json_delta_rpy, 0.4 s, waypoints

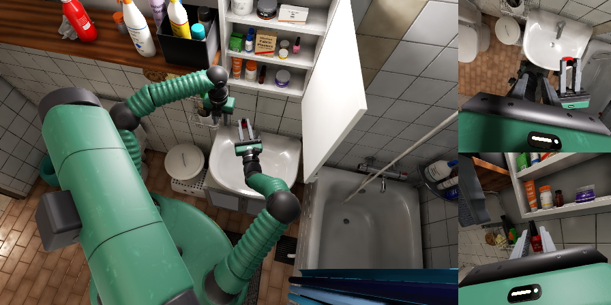R 606 126 1354, 69 72 5, 72 -69 1, 25. L 523 183 1417, 0 0 -100, 44 -90 0, 32. Base. Camera 113 -209 2321, 32 28 -91, 62 -79 -2

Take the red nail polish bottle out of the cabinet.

{"right": {"position": {"x": -33.6, "y": 16.8, "z": -54.0}, "rotation": {"roll": 0.3, "pitch": 0.1, "yaw": 5.8}, "grip": 0.00}, "left": {"position": {"x": 29.5, "y": -21.3, "z": -20.0}, "rotation": {"roll": -0.2, "pitch": -0.4, "yaw": -16.7}}, "base": {"forward": 0.0, "left": -0.1, "turn_left": 0.0}}
